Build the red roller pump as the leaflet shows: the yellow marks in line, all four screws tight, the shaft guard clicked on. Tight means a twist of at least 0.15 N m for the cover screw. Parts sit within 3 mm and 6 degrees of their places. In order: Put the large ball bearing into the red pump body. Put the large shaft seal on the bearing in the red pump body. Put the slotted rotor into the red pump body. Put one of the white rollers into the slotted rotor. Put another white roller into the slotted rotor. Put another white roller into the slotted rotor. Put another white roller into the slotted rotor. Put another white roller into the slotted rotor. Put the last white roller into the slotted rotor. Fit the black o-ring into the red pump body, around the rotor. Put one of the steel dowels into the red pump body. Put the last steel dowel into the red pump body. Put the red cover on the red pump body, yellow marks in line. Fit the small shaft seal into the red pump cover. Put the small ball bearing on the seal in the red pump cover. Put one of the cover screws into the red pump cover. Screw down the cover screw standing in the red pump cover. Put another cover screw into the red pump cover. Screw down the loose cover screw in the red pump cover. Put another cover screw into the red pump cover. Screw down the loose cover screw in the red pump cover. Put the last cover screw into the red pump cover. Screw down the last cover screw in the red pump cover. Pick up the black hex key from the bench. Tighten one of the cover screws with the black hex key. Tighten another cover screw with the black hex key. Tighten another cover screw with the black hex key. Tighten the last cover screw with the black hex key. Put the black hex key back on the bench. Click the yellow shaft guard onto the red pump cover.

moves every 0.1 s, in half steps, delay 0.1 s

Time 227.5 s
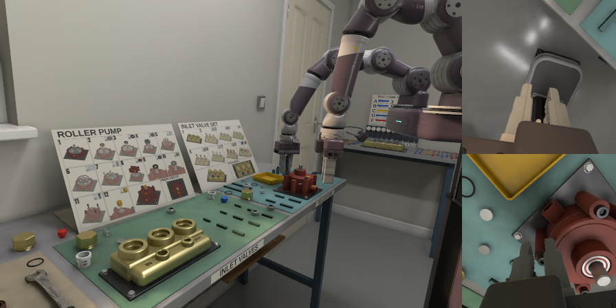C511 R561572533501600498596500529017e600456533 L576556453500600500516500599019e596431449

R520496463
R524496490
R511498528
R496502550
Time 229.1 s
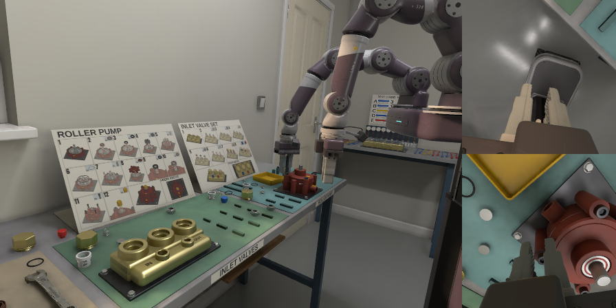C511 R561572533501600498596500529017e600456533 L576556453500600500516500599019e596431449

R520496463
R524498492
R511500528
R496500550
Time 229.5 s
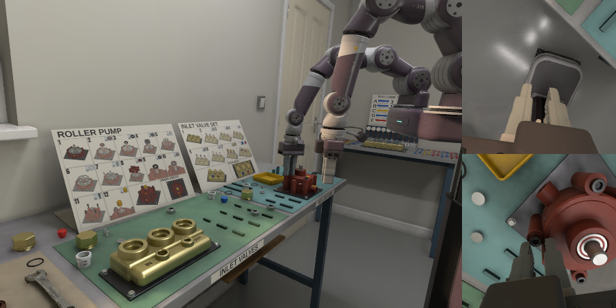C511 R564572528499600498595501530017e600455529 L576556453500600501516499599019e596431449

R487500540
R484500511
R493498479
R507496461
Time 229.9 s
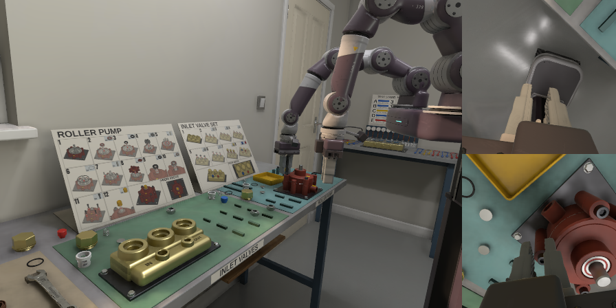C511 R561572533501600498596500529017e600457533 L576556453500600500516500599019e596431449

R511496469
R510496488
R508498499
hold
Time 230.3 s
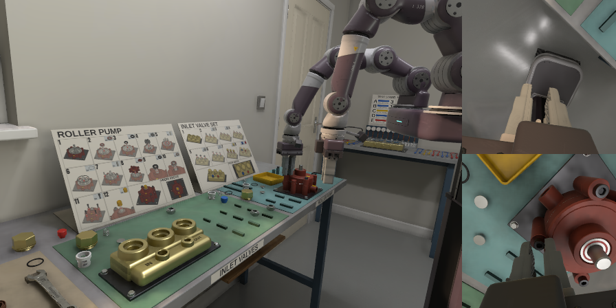C511 R563572528500600499596500529016e600456530 L576556453500600501516499599019e596431449

hold
hold
R502484500
R502466502
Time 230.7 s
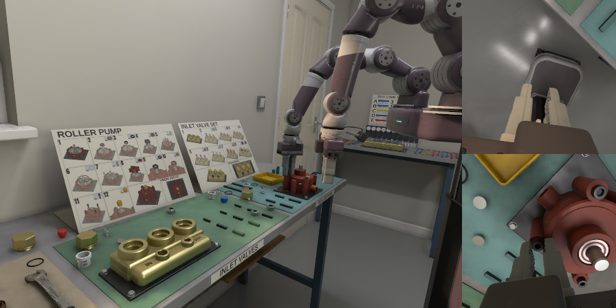C511 R563572529500600498596500529016e600455530 L576556453500600500516500599019e596431449

R502442512500498500500
R504430527500498500510
R504452560500496500500
R505488590
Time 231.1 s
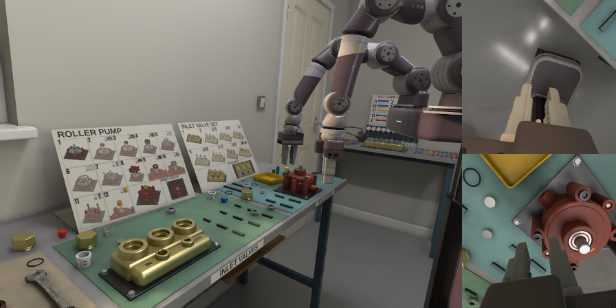C511 R563560532500600498595501530026e603447532 L576556453500600501516499599019e596431449

R504510606502496500500
R504514610
R506514609502496498500
R506514607
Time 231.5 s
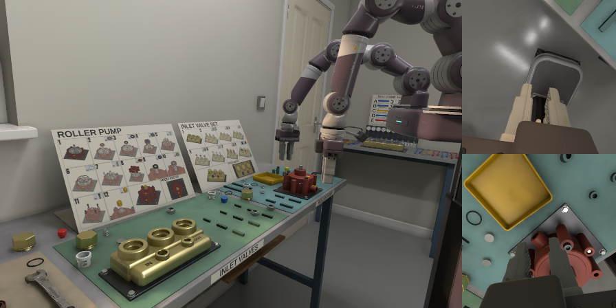C511 R564562551500600498595501533026e604447544 L576556453500600500516499599019e596431449

R506516607502498500500
R506514609502498500500
R506514609504496501500
R506516607
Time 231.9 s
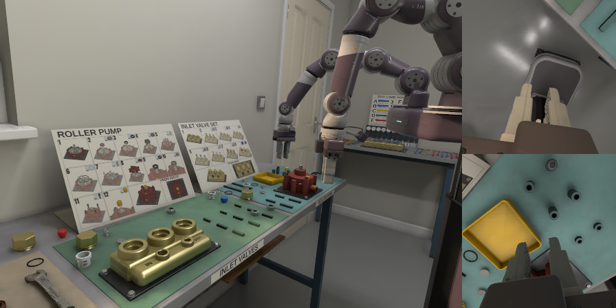C511 R565565576501600498594500535026e605453558 L576556453500600501516499599019e596431449

R503518602502496502500
R505522592502496500500
R504526561
R502528527
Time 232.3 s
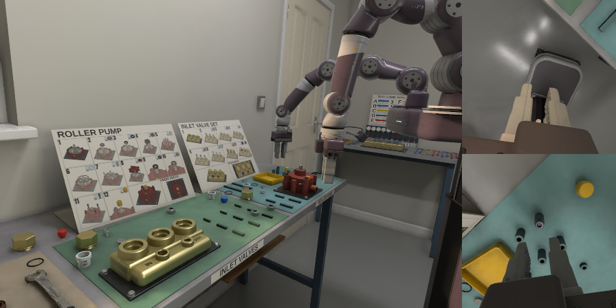C511 R566570596501600499593500537026e608462570 L576556453500600500516500599019e596431449

R501518504
hold
R502498498502500502500
hold
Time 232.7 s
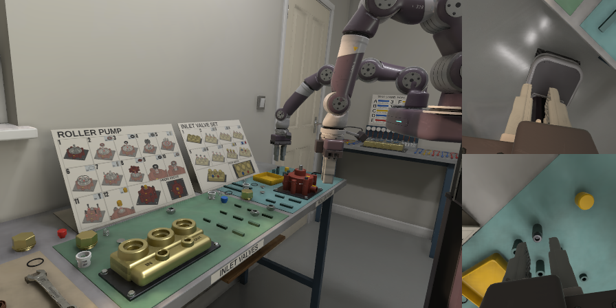C511 R566573597500600500593500537026e609467571 L576556453500600500516500599019e596431449

hold
hold
hold
R500498498
R501498496
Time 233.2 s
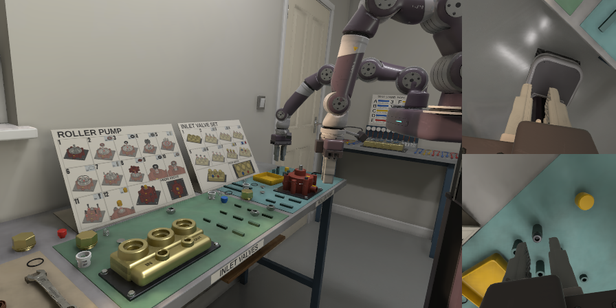C511 R566573597500600500593500537026e609467571 L576556453500600500516500599019e596431449

hold
hold
hold
R500508498
R500518498
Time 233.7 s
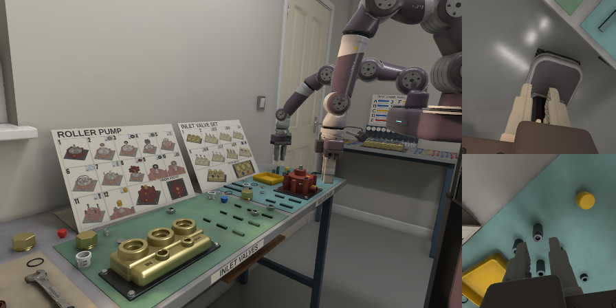C511 R566573597500600500593500537026e609467571 L576556453500600500516500599019e596431449

R501530496
R501534496
R500532498
R500522500
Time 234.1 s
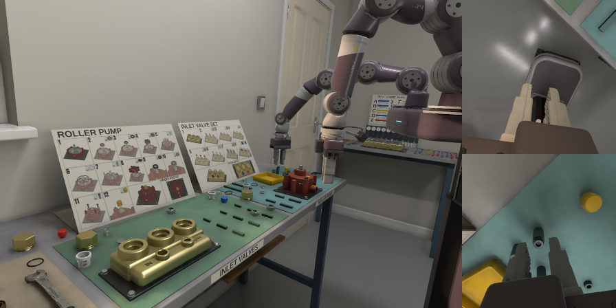C511 R566579596500600500593500537026e608473571 L576556453500600500516500599019e596431449

R502512498
hold
R502498498
hold
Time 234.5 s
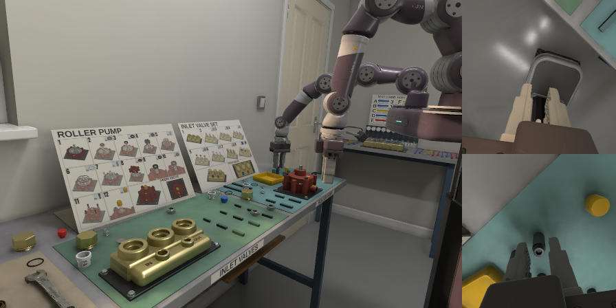C511 R565583597500600500593500537026e608476571 L576556453500600500516500599019e596431449

R502498498500500500474
R502498498
hold
hold
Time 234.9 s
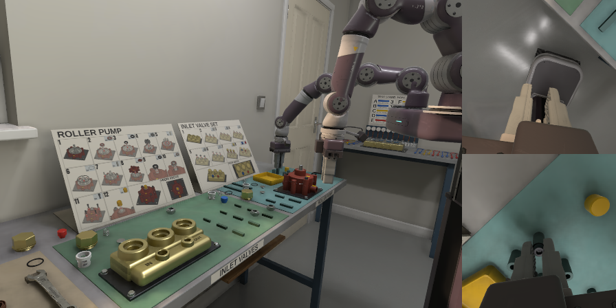C511 R565583596500600500593500537012e608476571 L576556453500600500516500599019e596431449

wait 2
R502486498 L496498485500496500500
R502474498 L487498469500490500500
R500458498 L473498443500480500500
R500446498 L463500421500472500500
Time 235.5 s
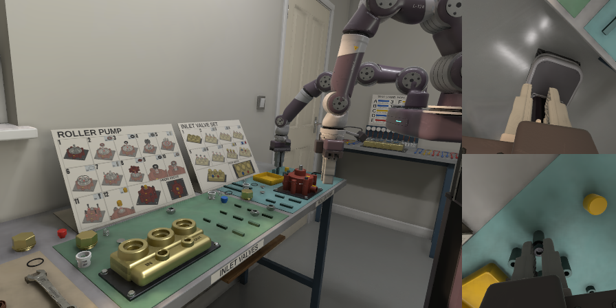C511 R566581597500600500593500537012e608474571 L575556451500600500513500599019e595431447

R500438498 L460500410500468500500
R502436498 L460498412500470500500
R504448499 L469496432498476502500
R504464499 L481498456498484502500
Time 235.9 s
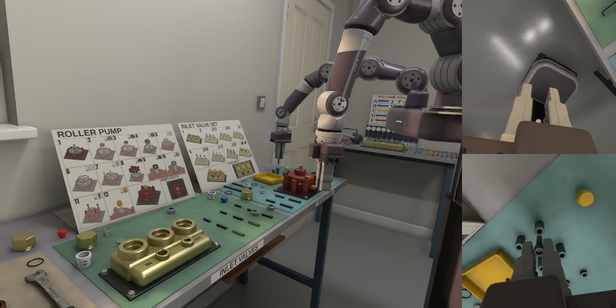C511 R565569596499600500593500537012e609463571 L566556434501600502492499600019e592433435

R502482500 L491498480
L497498493
hold
hold
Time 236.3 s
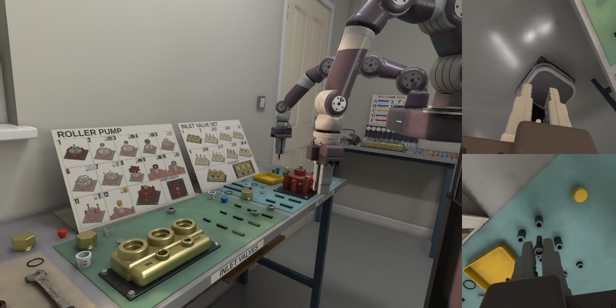C511 R565564596500600500593500537012e609459570 L563556428500600501485499599019e591434431

B500499500
B499492500
B496479500
R505500505 B494464500
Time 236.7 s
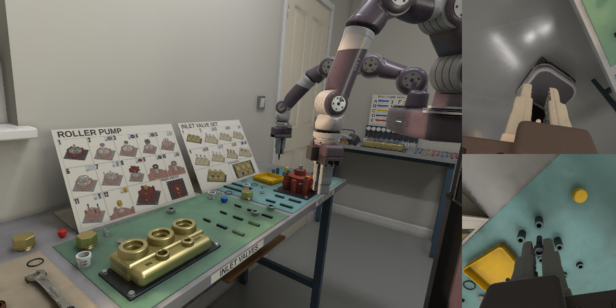C511 R565564597500600500593500537012e610459571 L563556429500600501485499599019e592434432

B492451500
B491443499
B491440499
B491442500
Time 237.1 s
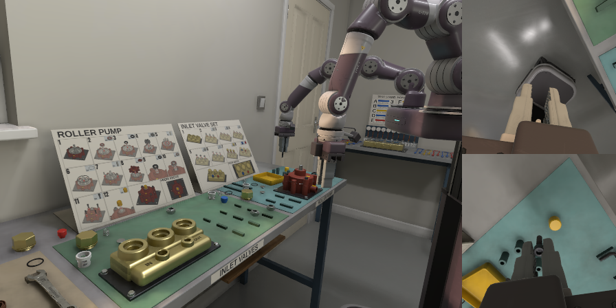C511 R572564611500600500593500537012e618459589 L570556443500600501485499599019e600434450

B492448500
B493459500
B496472499
hold
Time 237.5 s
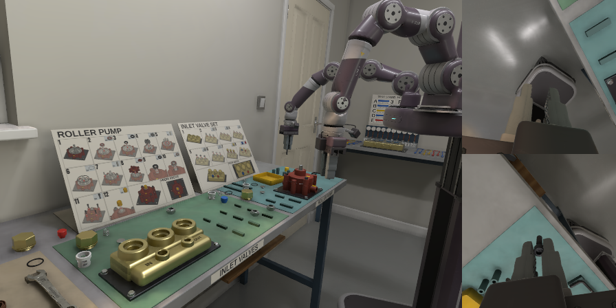C511 R583565635500600499593500537012e627459608 L581556467500600500486500599019e609434469

hold
hold
hold
hold
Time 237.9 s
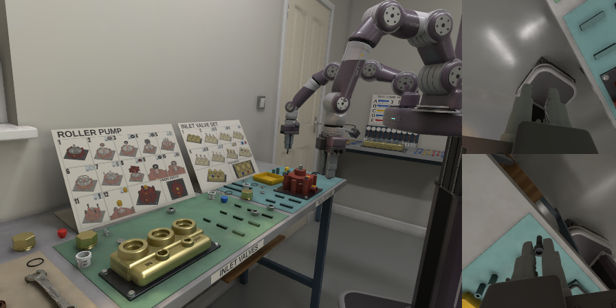C511 R584564637500600500593500537012e628459611 L581557469500600501486499599019e610435472

hold
hold
hold
hold
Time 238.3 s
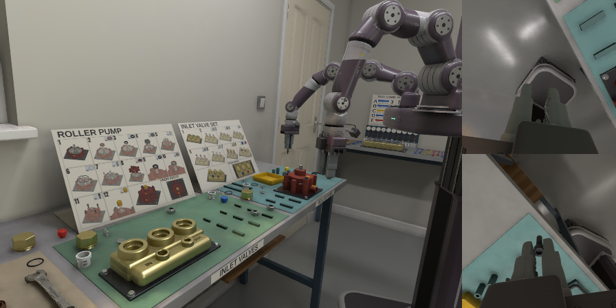C511 R585564638500600500593500537012e628459611 L582556469500600500486500599019e610434472

hold
hold
R505498485
R506498463
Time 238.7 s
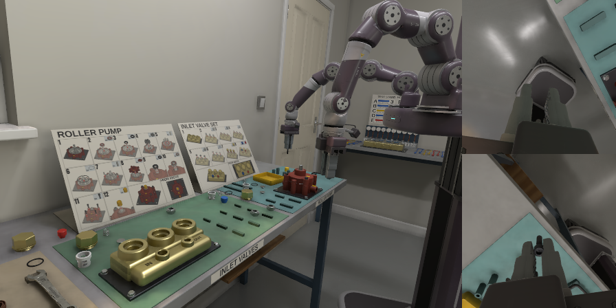C511 R584564637500600500593500537012e628459611 L582556469500600501486499599019e610434472

R508496430500502500500
R510494402
R513494389498502500500
R513494385498504500500
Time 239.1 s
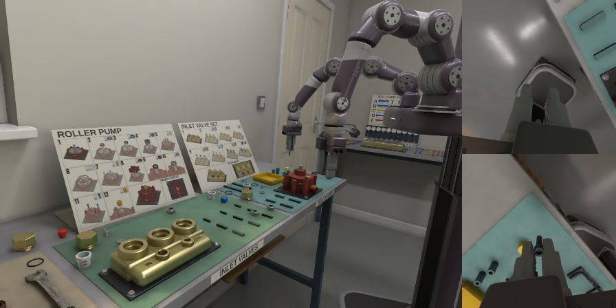C511 R585564627500600500593500536012e627454604 L582556469500600500486500599019e610434472

R514496383
R514496383498502500500
R513496385498502500500
R513496385498502500500
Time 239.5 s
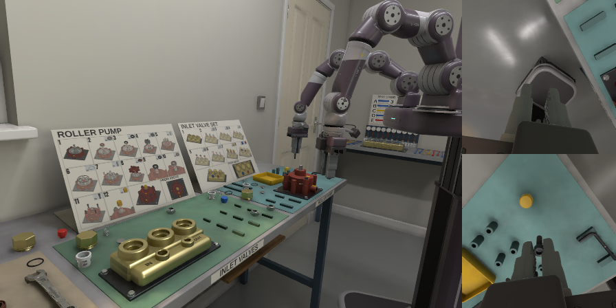C511 R588563600500600500594500534012e625447590 L582556469500600500486500599019e610434472

R513496385498502500500
R513496385498504500500
R514496383
R512494382498502502500
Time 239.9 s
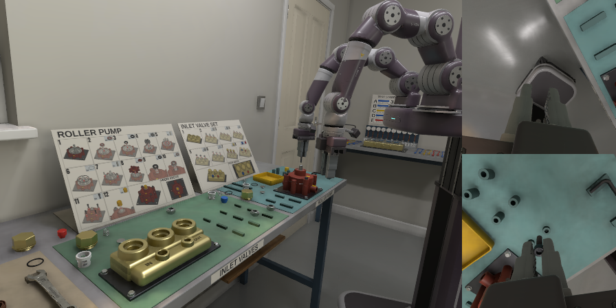C511 R590563577500600501595500532012e624444575 L582556469500600501486499599019e610434472

R513496385498502500500
R513496387496502499500
R513496389496502499500
R512496394498502500500
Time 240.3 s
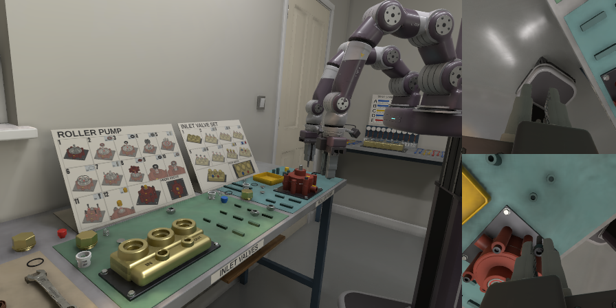C511 R591562553500600500595500531012e625444558 L582556469500600501486499599019e610434472

R510496417498502500500
R507496444
R504498474
hold
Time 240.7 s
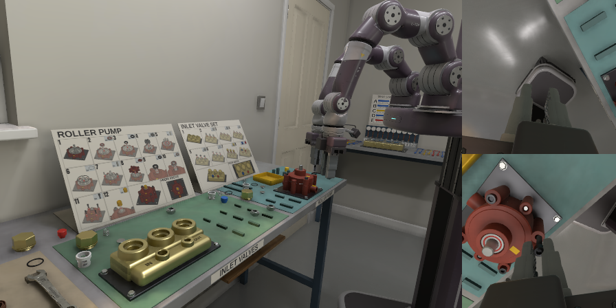C511 R593562535500600500596500529012e628444547 L582556469500600501486499599019e610434472

R502498500
hold
hold
hold
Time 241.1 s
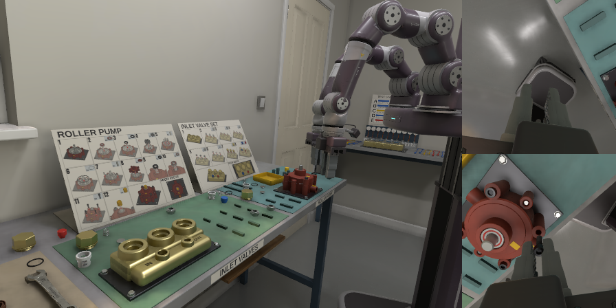C511 R593562534500600499596500529012e628445547 L581556469500600501486499599019e610434472

R504498503
R503498505
hold
hold
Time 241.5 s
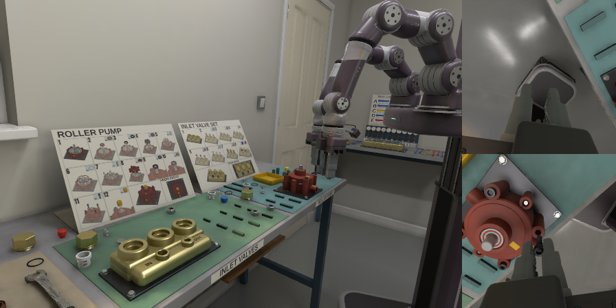C511 R593562534500600499596500529012e628445547 L582556469500600501486499599019e610434472

hold
R502510500502500502500
R500520500
R500520500
R500514502
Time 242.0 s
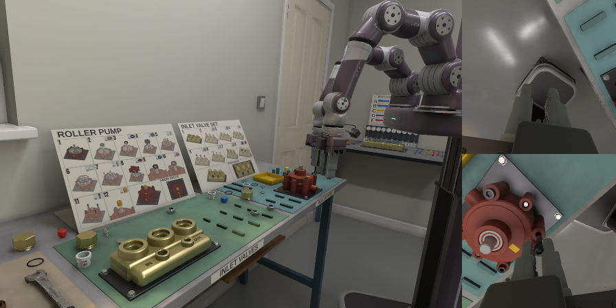C511 R593564534499600500596500529012e627446546 L582556469500600501486499599019e610434472

R502512502
R504510503
R504504501
hold
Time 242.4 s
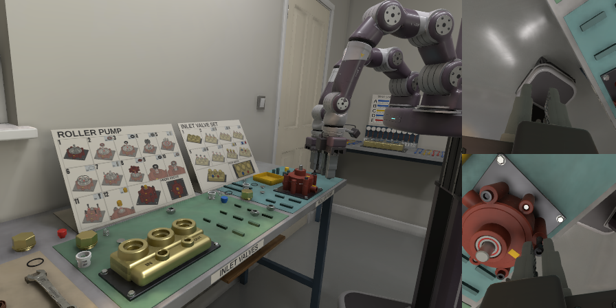C511 R593567534499600500596501529012e626449546 L581556469500600501486499599019e610434472

hold
hold
R502512502
R502524502
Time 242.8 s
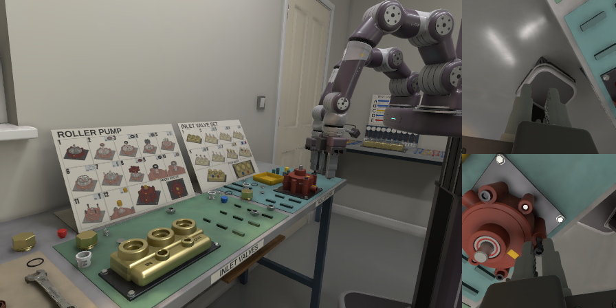C511 R593567534499600500596501529012e626449546 L582556469500600501486499599019e610434472

R502522500
R502510500
hold
R504500503500500500510
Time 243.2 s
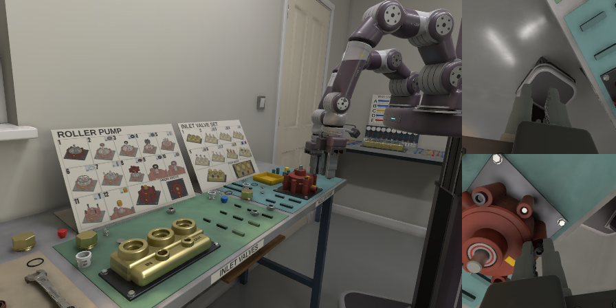C511 R593571534499600500596501529012e625453546 L581556469500600501486499599019e610434472

R504500503500500500504
hold
hold
R502498500
hold
